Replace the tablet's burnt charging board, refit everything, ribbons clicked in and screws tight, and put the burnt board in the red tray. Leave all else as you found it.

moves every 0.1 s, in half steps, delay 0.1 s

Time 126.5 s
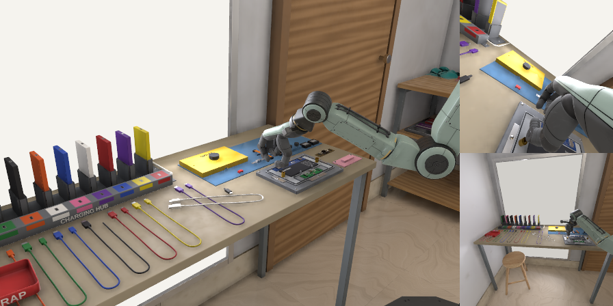C523 R533634550496600506438493578011t522535629i524578631m508552590r487549579e638607509

R416512511
R435518508
R460520505
R483522502
R496520502
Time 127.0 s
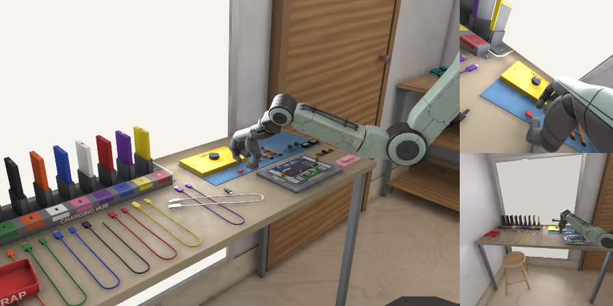C523 R513637552496600506439493579011t522535629i524578631m508552590r487549579e620599512

R500514500
hold
hold
hold
hold
hold
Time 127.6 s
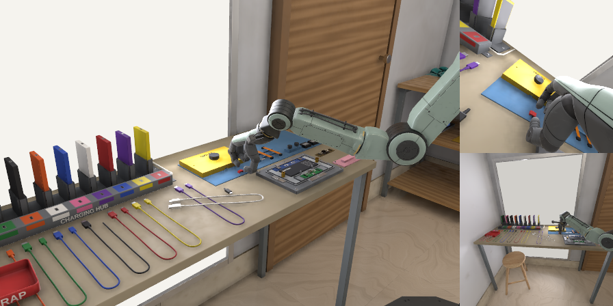C523 R512640552495600506439492579011t522535629i524578631m508552590r487549579e621599512

R498502501t500503500i500496500
Rt500502499i500498499
R496502502t500504498i500496498m500500497r500500498
R495504503500498500500t500501500i500499500m499500500r500500501
R495506503t500499500i500499500r500500501
R495508503500498500500t500501500i500498500m500500499r500500499
